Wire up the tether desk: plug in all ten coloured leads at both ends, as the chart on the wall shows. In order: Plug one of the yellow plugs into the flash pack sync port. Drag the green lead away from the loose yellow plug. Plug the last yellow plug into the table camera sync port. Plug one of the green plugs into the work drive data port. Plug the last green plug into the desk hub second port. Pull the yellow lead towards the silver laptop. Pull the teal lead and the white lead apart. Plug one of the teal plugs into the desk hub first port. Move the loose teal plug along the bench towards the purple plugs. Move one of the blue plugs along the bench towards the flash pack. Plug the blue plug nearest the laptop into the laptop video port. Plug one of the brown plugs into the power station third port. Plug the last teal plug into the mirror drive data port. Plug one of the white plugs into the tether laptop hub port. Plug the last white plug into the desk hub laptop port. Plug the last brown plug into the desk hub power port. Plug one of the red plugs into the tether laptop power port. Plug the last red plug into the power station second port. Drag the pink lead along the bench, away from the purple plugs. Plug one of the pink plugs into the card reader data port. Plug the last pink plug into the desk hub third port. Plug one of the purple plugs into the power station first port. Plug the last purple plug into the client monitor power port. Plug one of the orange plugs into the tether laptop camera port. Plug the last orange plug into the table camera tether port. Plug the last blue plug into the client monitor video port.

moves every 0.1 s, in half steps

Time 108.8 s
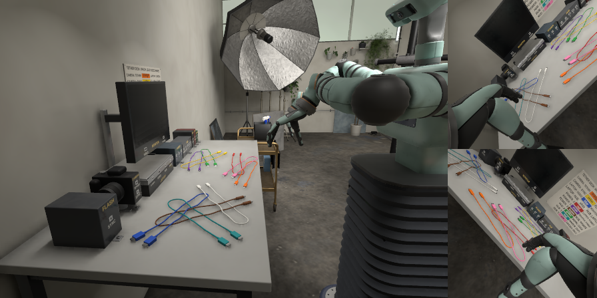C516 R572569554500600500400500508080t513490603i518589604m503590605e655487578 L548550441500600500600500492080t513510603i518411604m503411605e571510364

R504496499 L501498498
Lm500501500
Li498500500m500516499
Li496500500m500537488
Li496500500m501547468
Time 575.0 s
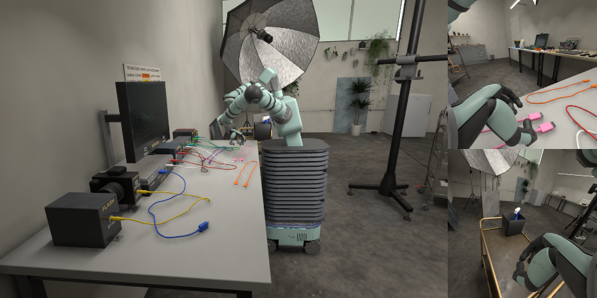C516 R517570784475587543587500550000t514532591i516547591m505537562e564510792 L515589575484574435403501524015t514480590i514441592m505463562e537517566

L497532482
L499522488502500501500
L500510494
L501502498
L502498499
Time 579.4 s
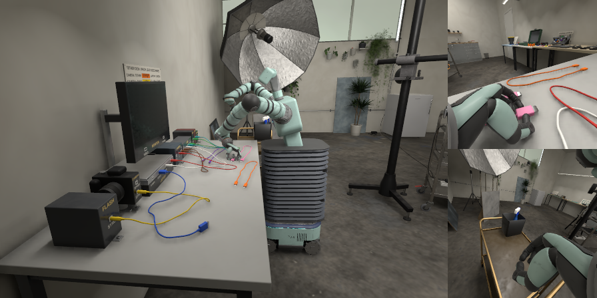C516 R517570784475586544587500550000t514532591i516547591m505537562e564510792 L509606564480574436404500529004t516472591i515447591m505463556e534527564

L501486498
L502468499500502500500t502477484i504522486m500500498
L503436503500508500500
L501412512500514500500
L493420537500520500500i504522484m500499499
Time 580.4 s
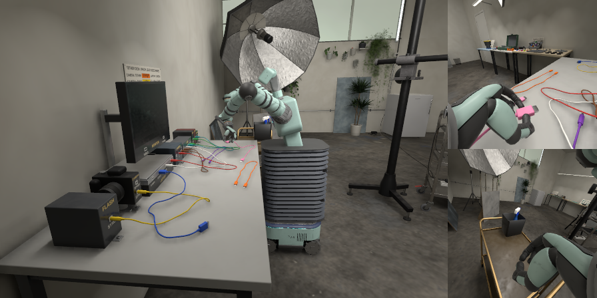C516 R517570784475587544587500550000t514532591i516547591m505537562e564510792 L502586588461574446419500558004t516472591i516447592m505462553e530513577

L476500594502528499500
L476500594502528501500
L476500594502528501500
L476500596502528499500
L474500594502528499500
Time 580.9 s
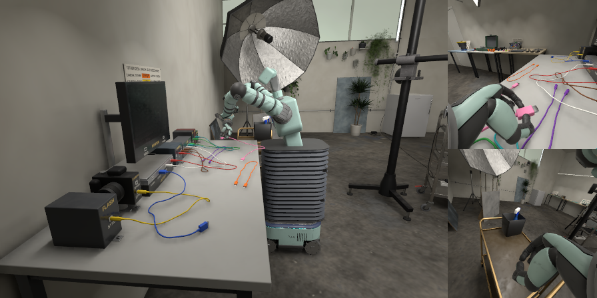C516 R517570784475586544587500550000t514532591i516547591m505537562e564510792 L494586615448574458437500578004t516472591i516447592m505462553e519513597

L474500594502530499500
L476500594502530501500
L476500594502528501500
L473500592502528499500e489514567
L473500592502530499500
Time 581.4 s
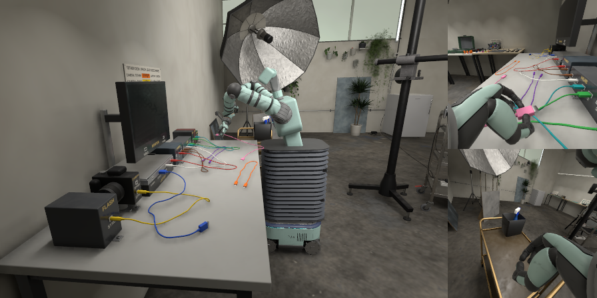C516 R517570785475587543587500550000t514532591i516547591m505537562e564510792 L486587642439575474460500592004t516472591i516447592m505462553e515514618

L473500592502530501500
L471500593502530501500
L461504587502530499500
L448510576502530499500
L431520552502528501500
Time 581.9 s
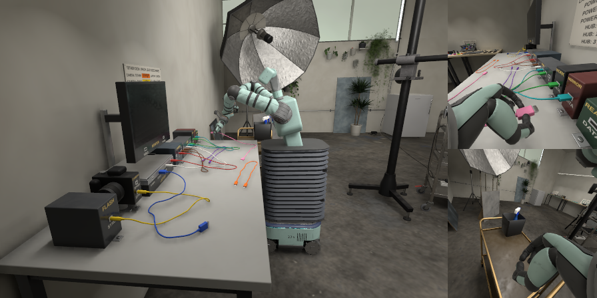C516 R518570785475587543587500550000t514532591i516547591m505537562e564510792 L476589668435575491487500599004t515472591i516447592m505462553e516518636

L421526530502526501500
L433522512502520501500
L451516503502512501500
L473508499
L487502499
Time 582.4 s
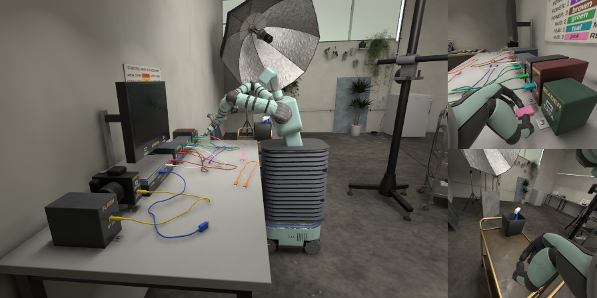C516 R517570784475587543587500550000t514532591i516547591m505537562e564510792 L460595673434575501501499600004t515472591i516447592m505462553e514526638

L494500500
L497498497
hold
hold
hold
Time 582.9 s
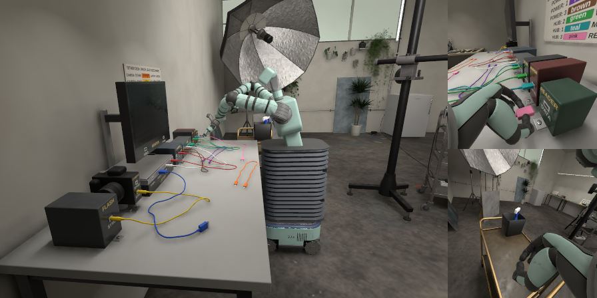C516 R517570784475587543587500550000t514532591i516547591m505537562e564510792 L459595673434575502501498600004t515472591i516447592m505462553e514526638

hold
hold
hold
L501498498
hold
L501496498
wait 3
L495498497500502500500
L487498497498504499500
L485496498498504499500t504477484i504522484
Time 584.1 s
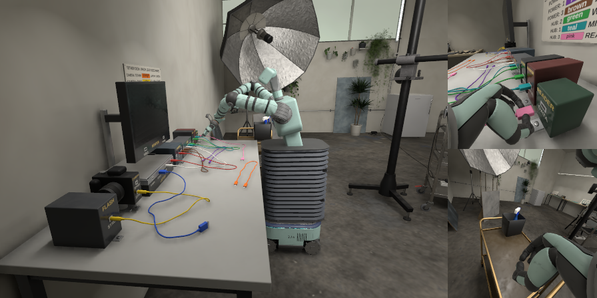C516 R517570784475587543587500550000t514532591i516547591m505537562e564510792 L457595673434576502503500600004t515472591i516447592m505462553e513527638

L487496497499504498500
L491498496
L493498498
L494496500e496516499
L494496500501498502500
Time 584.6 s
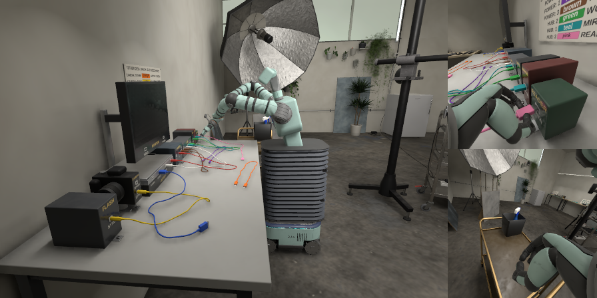C516 R518570784475587543587500550000t514532591i516547591m505537562e564510792 L454595673435576503504500600004t517472591i515448591m505462553e513529638

L491496498502496501500
L487496499
L489498499502498499500
L491498498
hold
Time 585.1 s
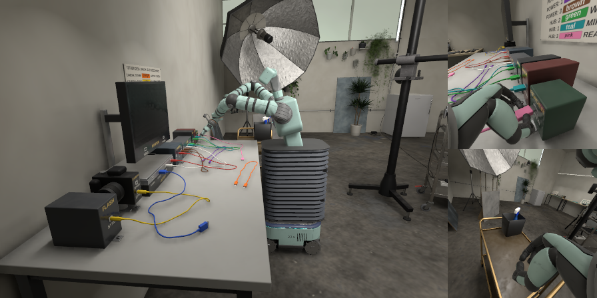C516 R518570784475587543587500550000t514532591i516547591m505537562e564510792 L453595673435576502502498600005t516472591i515447591m505462553e513530638

hold
L501498496
L511498495
L519498495
L524496496
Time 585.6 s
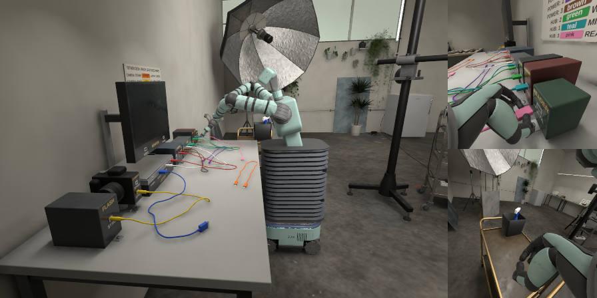C516 R517571784475587543587500550000t514532591i516547591m505537562e564510792 L456595673435576503502498600004t516472591i515447592m505462553e513529637

hold
hold
hold
hold
hold
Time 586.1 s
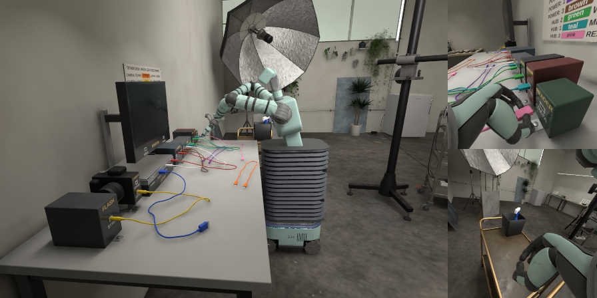C516 R517571785475587543587500550000t514532591i516547591m505537562e564510792 L457595673435576502502498600004t516472591i515447592m505462553e513528637

L501496498498506501500
L499496498498510501500
L498496499498514501500
L496496499498516501500
L496496499498514501500
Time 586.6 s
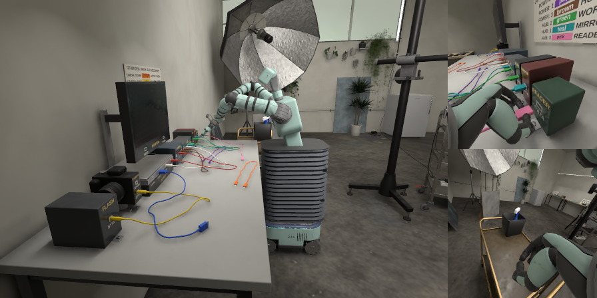C516 R517570784475587543587500550000t514532591i516547591m505537562e564510792 L456595673436576508513500599004t516472591i515447592m505462553e513527635

L495498497498512501500
L497498497
L498496499
L494496500
L492496500
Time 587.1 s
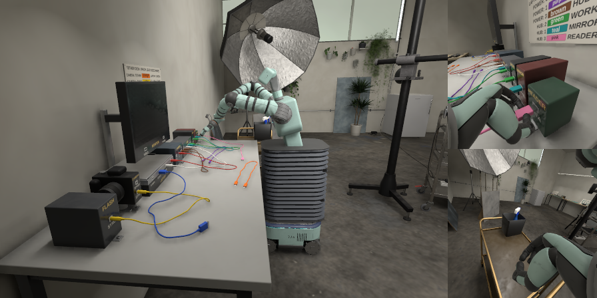C516 R517570785475587543587500550000t514532591i516547591m505537562e564510792 L454595673436576510517501598004t517472591i515447592m505462553e512527634

L494496500502498501500
L492496500502496501500
hold
hold
L491496498502498499500
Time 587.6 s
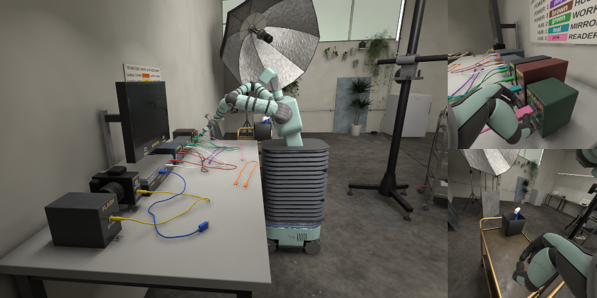C516 R518570784475587543587500550000t514532591i516547591m505537562e564510792 L453595674436576510515500599005t516472591i515447592m505462553e512528635

L489496499
L489496499502498501500
L487498499
L485498500500498500500
L485498500500498500500
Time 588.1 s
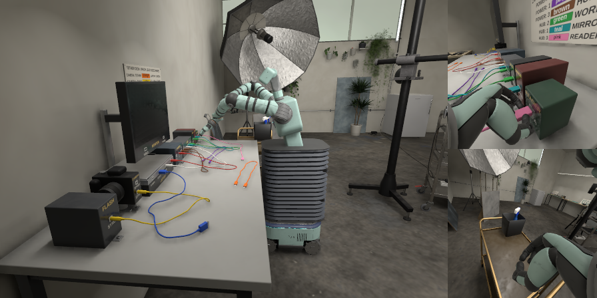C516 R518570784475586543587500550000t514532591i516547591m505537562e564510792 L452594674435576509513499599005t515472591i515447592m505462553e512529635

L485498500
L487498499
hold
hold
hold
L494498500t502487493i503513493
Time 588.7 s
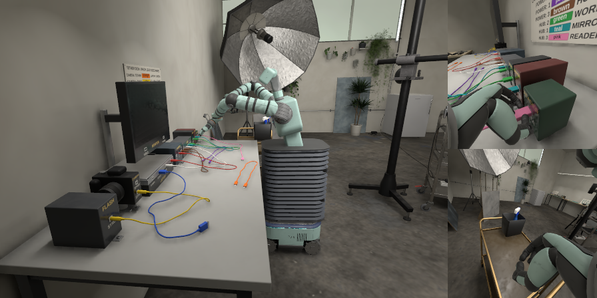C516 R518570784475586543587500550000t514532591i516547591m505537562e564510792 L451595674435576509513499599004t514472591i515447592m505462553e512529636

L498498499t500501500i500501500
L500496500i499499500
L504496499t500502500i498498500
L508496498t500503500i499498500
L510494497t500503500i500498500
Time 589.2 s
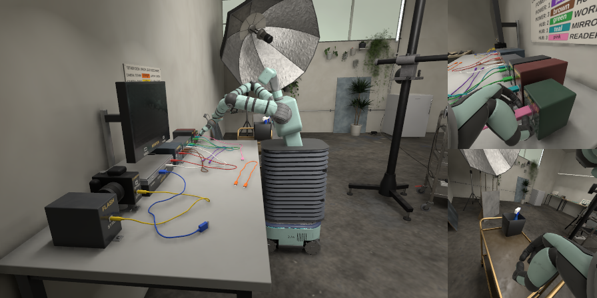C516 R517571785475587543587500550000t514532591i516547591m505537562e564510792 L451595674435576509513499599008t514474590i514444592m505462553e512528635

L515484496t500504500i500496499
L527470493502498499500
L549456483502492499500t500503500i500499500m500501503
L566448470500486500500m500501506
L570460452498476501500m500501506
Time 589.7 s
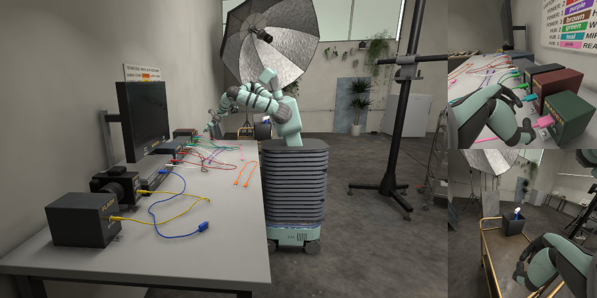C516 R517570785475587543587500550000t514532591i516547591m505537562e564510792 L463585669434575505506498600013t514478590i514442592m505463557e515519631

L564478437500468500500m500500505
L556490431499464498500m500500504
L554498430498462499500
L552498430498462501500
L554498430500462500500
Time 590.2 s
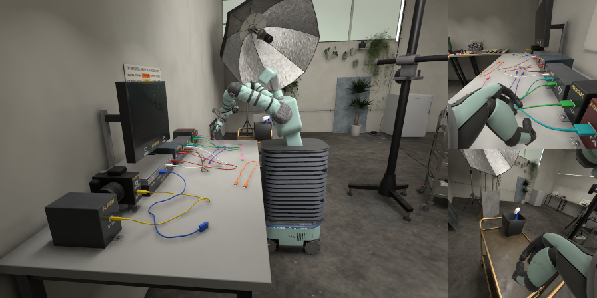C516 R517571785475587543587500550000t514532591i516547591m505537562e564510792 L478583649436575483473498596013t514479590i514442592m505464562e517512623

L553498428499460498500e498502461
L551500428498460499500e497506457
L551500428498462501500e498508455
L551500428500462500500
L551500428499462498500
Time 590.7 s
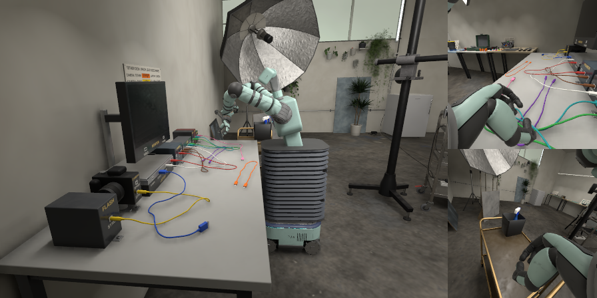C516 R517570784475587543587500550000t514532591i516547591m505537562e564510792 L492584629446575462441498581013t514479590i514442592m505464562e517512609

L551498428498462499500
L551498428498462501500
L553500428500462500500
L551500428499462498500
L551500428498462499500
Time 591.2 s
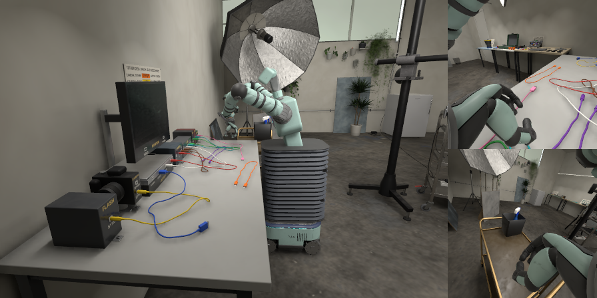C516 R517570784475587543587500550000t514532591i516547591m505537562e564510792 L506584609462575445417499555013t514479590i514442592m505464562e521514592

L551500428498462499500
L551498428498462499500
L551500428500464500500
L549504427500464500500
L542518425498462499500
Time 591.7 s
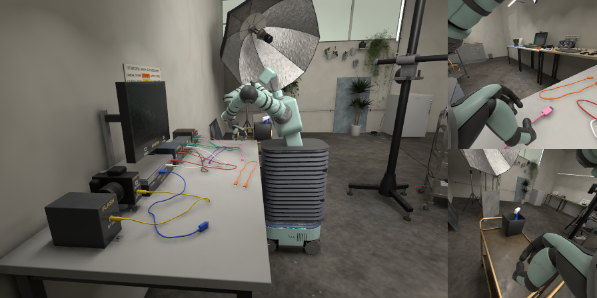C516 R518570784475587543587500550000t514532591i516547591m505537562e564510792 L520585589484575436403499524013t514479590i514442592m505464562e532517571

L537530428498466499500
L521534447498478501500
L506534467500490500500
L502524483500496500500
L502512493
